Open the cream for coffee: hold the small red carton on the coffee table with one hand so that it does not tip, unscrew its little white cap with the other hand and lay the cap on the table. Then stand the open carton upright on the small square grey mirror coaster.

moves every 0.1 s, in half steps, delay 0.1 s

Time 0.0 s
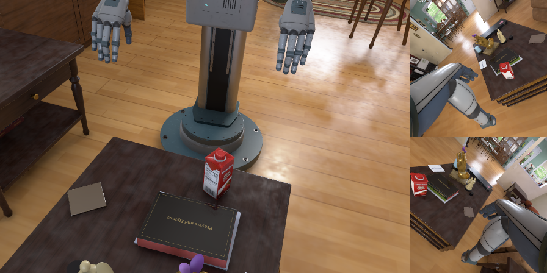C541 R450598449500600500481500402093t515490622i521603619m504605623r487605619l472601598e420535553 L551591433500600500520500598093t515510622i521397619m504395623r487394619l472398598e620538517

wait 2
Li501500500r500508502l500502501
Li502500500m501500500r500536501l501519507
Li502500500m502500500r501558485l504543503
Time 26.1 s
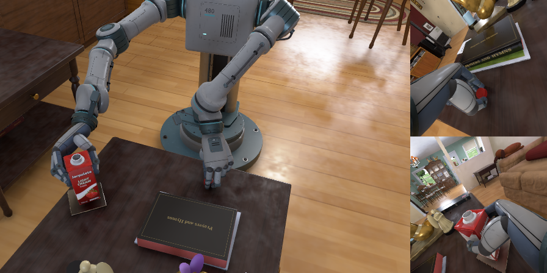C541 R434646384550544425417502445049t515513623i521577623m504576623r488575620l472574608e428624520 L511669401500600499475501597019t515472621i523437623m506437622r492472564l483469556e559586486

Lt500502500i500498500m500498500r499500500
L500498500t500504500i500496501m500496500r499500500
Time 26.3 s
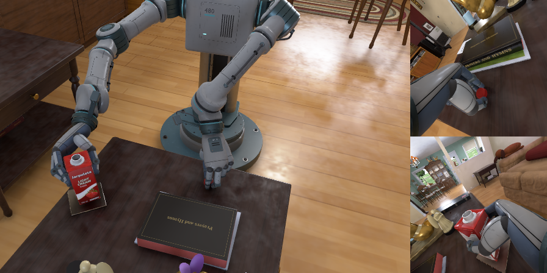C541 R434647384550544425417502445049t516513623i521577623m504576623r488575620l472574608e428624520 L511669401500600499475501597020t515472622i524437623m506436623r492472564l483469556e559586486

R500498500 L501482501t500508500i500490500m500492500r500500502l500500502
L503460500t500521500i499482500m500479500r500499505l500501505
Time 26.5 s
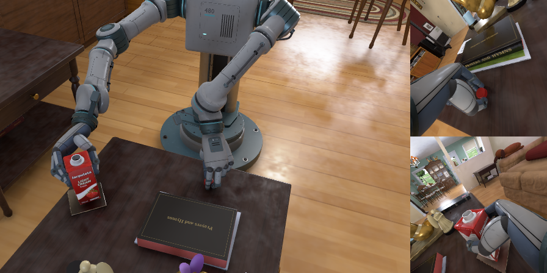C541 R434647384550544425417502445049t516513623i521577623m504576623r488575620l472574608e428624520 L512669401500600500475500597024t515474622i524435623m506434623r492472565l483469556e559586486

R494502503 L508438500t500526500i500471497m500473500r500499505l500501507
R491510505 L517426501t500526500i500471495m500470500l500500506
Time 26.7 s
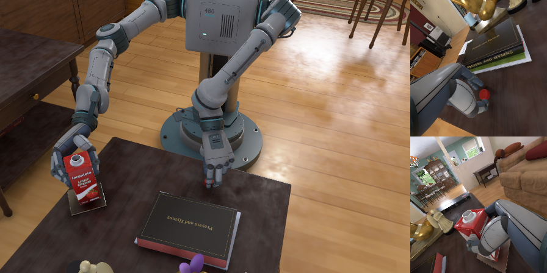C541 R434647383550544426417502445049t516513623i521577623m504576623r488575620l472574608e428624520 L512665401500600499475501597041t515482622i524426624m507426623r492471567l483469558e560584487

R491514505 L527424503t500519500m500479500r499498505l500499504
R497512503 L535428503t500510500r499498505l500499503
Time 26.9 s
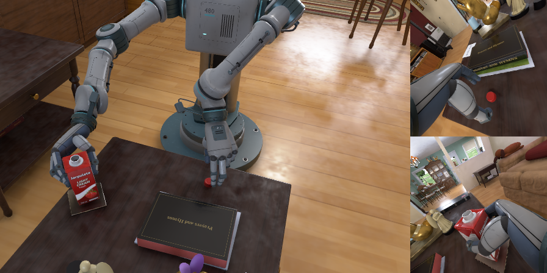C541 R433648384550544425417502445049t516513623i521577623m504576623r488575620l472574608e427624520 L513657401500600499475501597079t515500622i523406622m507406623r492471571l483470562e562579488

R499510501 L539442505i500497499
R500508500 L541454503r500499503l500499502
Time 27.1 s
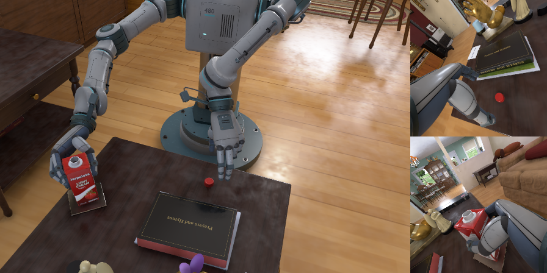C541 R432649384550544426417502445049t516513623i521577623m504576623r488575620l472574608e427625520 L518648402500600499475501597093t515509622i524397619m507395623r491469575l482469565e568572491

R500504500 L535470503l500499502
R500504500500500500500 L527484503r500500502l500499505
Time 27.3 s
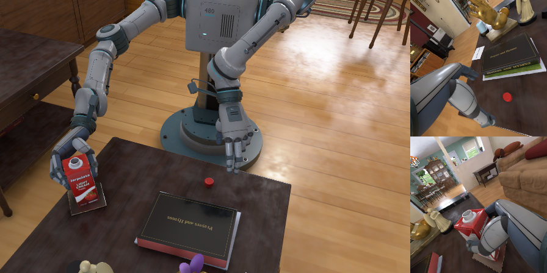C541 R432650384550544425417501445049t516513623i521577623m504576623r488575620l472574608e428625520 L523643402500600499475501597093t515510622i524397619m507395623r491469576l482468566e572570492

L514494501
R500502500t498519495i500492499r500496500
